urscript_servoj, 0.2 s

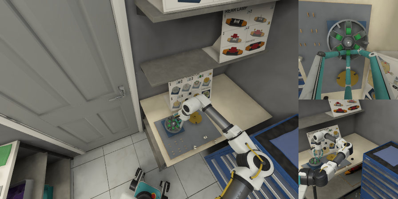R joints 109 30 -94 85 -83 86 -140, 619 -39 74, 8 7 -99, 97 24 10, 12, tips 0 -13 199, 11 7 199, -9 5 199. Torso joints 227. Base. Camera 185 22 919, 53 23 -82, 39 -92 0
servoj([1.9039, 0.5225, -1.6408, 1.4750, -1.4515, 1.4957, -2.4394])
rq_move(238)
set_thumb([0.000, -0.013, 0.199])
set_index([0.011, 0.007, 0.199])
set_middle([-0.009, 0.005, 0.199])
set_torso([0.227])
set_base([0.000, 0.000, 0.0000])

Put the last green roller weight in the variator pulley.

servoj([1.9127, 0.4385, -1.6652, 1.3614, -1.4200, 1.5864, -2.4735])
rq_move(255)
set_thumb([0.000, -0.003, 0.195])
set_index([-0.001, -0.006, 0.193])
set_middle([-0.001, 0.000, 0.195])
set_base([0.000, 0.000, -0.0002])
